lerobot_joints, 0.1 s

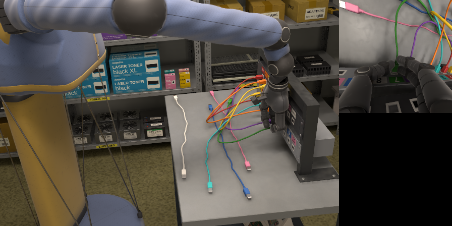R joints 100 30 -117 83 -57 22 30, 877 -139 81, -5 27 -96, -43 86 26, 4, tips 0 -13 175, 15 11 178, -15 16 179. Torso joints 777. Base. Camera 882 -1335 802, -26 83 -49, 96 25 -7
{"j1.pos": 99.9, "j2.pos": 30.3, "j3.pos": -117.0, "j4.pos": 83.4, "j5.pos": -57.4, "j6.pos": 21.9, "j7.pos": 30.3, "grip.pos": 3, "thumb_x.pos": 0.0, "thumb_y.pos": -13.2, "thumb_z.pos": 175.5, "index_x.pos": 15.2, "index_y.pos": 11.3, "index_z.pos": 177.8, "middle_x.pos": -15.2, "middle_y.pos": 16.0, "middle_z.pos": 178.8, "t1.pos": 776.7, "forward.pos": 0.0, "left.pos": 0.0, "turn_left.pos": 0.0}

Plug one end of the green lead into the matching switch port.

{"j1.pos": 99.6, "j2.pos": 30.2, "j3.pos": -116.6, "j4.pos": 83.0, "j5.pos": -56.3, "j6.pos": 20.8, "j7.pos": 30.5, "grip.pos": 0, "thumb_x.pos": 0.0, "thumb_y.pos": -0.3, "thumb_z.pos": 169.4, "index_x.pos": 15.2, "index_y.pos": 1.1, "index_z.pos": 173.5, "middle_x.pos": -15.2, "middle_y.pos": 1.9, "middle_z.pos": 172.8, "t1.pos": 776.6, "forward.pos": 0.0, "left.pos": 0.0, "turn_left.pos": 0.0}
